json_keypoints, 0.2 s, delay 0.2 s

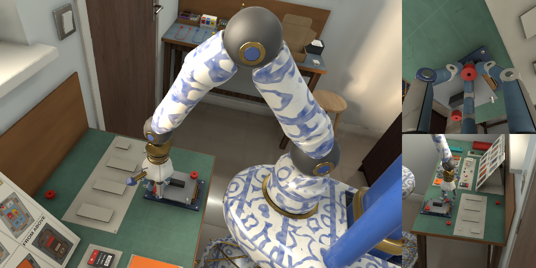R 434 82 47, 0 0 -100, 59 -81 0, 23, tips 0 -20 147, 17 10 147, -17 10 147. Base. Camera 213 526 737, 18 -72 -66, -93 -35 13
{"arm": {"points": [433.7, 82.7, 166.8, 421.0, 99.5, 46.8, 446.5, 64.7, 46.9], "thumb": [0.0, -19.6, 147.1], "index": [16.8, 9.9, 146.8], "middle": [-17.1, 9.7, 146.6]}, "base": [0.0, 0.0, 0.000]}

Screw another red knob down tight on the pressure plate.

{"arm": {"points": [433.9, 82.1, 166.3, 427.2, 92.8, 46.3, 440.5, 70.4, 46.4], "thumb": [0.0, -8.9, 142.1], "index": [4.5, 2.9, 140.4], "middle": [-5.6, 3.2, 141.0]}, "base": [-0.1, -0.1, 0.000]}
